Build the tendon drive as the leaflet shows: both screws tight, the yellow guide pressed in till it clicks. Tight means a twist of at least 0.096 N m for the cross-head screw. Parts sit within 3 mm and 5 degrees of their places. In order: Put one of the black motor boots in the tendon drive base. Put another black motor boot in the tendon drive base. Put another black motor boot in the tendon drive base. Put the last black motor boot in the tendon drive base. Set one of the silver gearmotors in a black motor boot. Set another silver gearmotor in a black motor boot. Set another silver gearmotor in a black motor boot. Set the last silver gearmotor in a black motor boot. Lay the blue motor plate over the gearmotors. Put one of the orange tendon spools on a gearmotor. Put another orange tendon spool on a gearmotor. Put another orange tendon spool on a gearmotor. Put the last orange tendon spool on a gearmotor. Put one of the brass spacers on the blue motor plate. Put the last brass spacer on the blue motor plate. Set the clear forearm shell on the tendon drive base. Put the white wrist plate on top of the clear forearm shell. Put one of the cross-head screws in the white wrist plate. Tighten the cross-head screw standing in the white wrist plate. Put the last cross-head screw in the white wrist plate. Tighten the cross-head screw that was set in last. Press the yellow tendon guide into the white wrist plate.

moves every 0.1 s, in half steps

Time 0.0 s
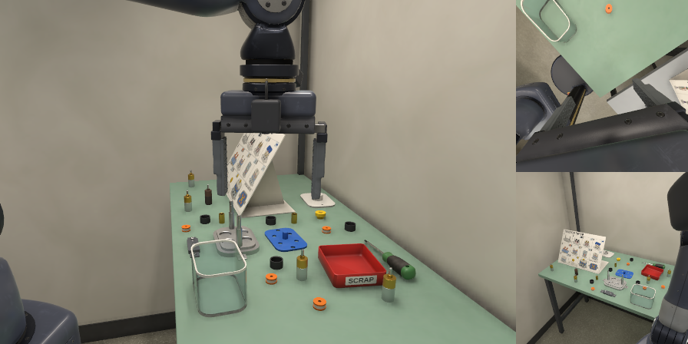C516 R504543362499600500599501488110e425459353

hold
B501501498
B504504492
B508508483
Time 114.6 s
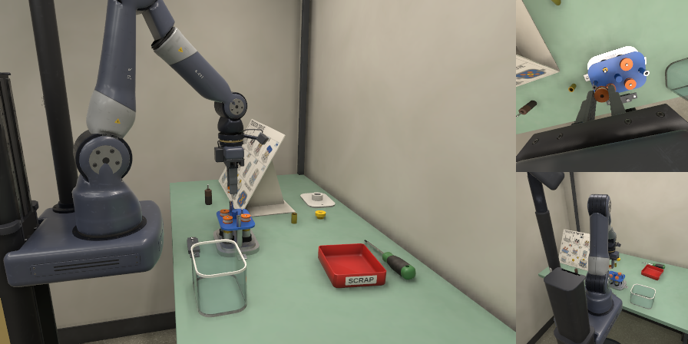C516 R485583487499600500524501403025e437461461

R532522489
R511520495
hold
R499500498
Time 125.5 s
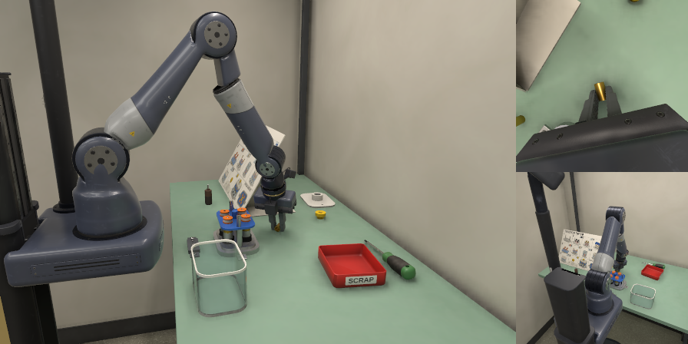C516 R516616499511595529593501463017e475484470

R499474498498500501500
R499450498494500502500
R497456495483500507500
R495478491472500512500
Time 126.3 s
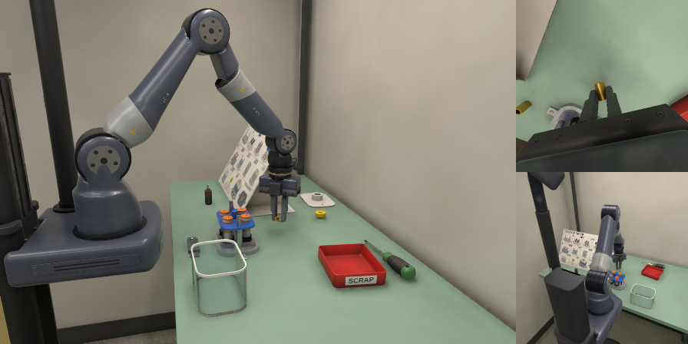C516 R516608494497600495593500462017e471481475

R505500474464500514500
R505502472464500514500
R503502474464500514500
R503500474466500513500
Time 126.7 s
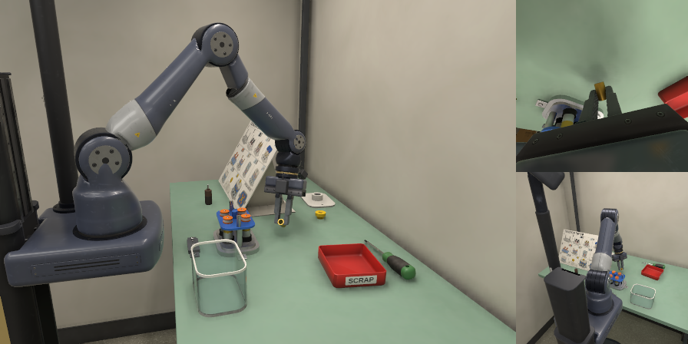C516 R518608489487594468593500462017e475488481

R503500474466500513500
R505500474466500513500
R505500474464500514500
R505498474464500514500
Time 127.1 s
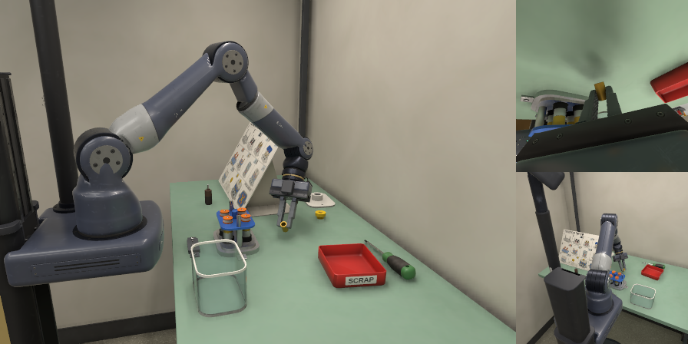C516 R519608483478581445593500462017e481498486

R503498474464500514500
R504496476466500513500
R506496476464500514500
R506496476465500516500
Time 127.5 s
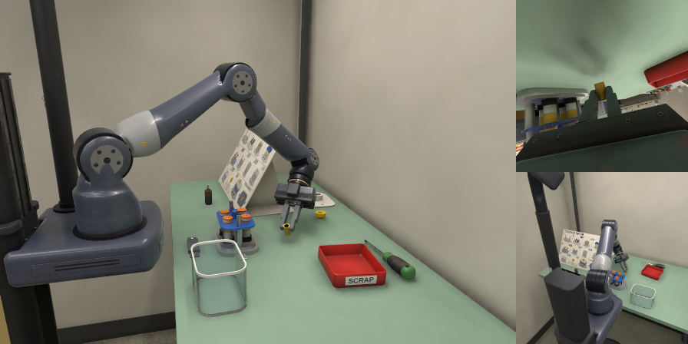C516 R521608479470561427593500462017e486510491

R504496476467500515500
R504498478470500512500
R504514484479500508500
R502528491488500503500
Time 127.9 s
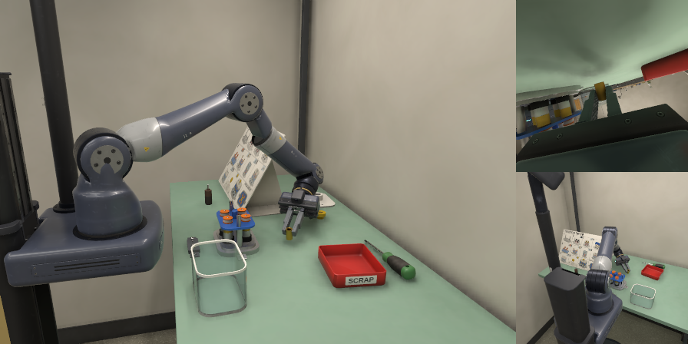C516 R522609475466544417592500462017e490523493

R499528496
R498520499
R499510498
hold
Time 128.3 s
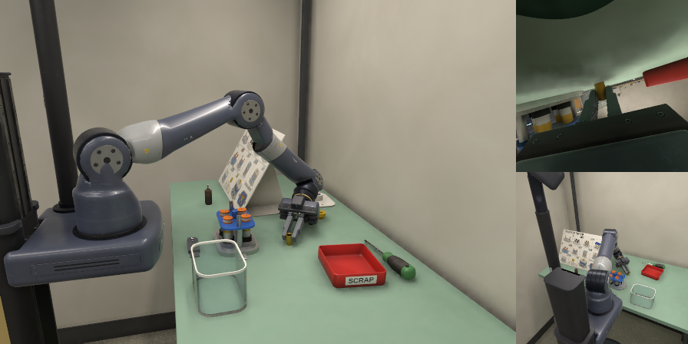C516 R522612475466542416592500462017e491527494

hold
R499506498504498499510
R499506498504498499509
hold
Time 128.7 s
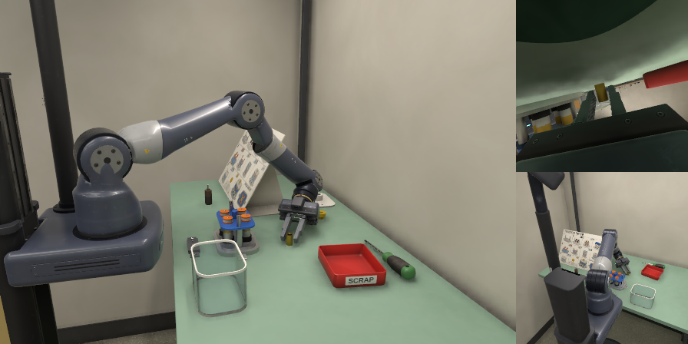C516 R522613475466543416593500463026e491528494

hold
R498486499
R498462499504502499500
R498456501511506495500
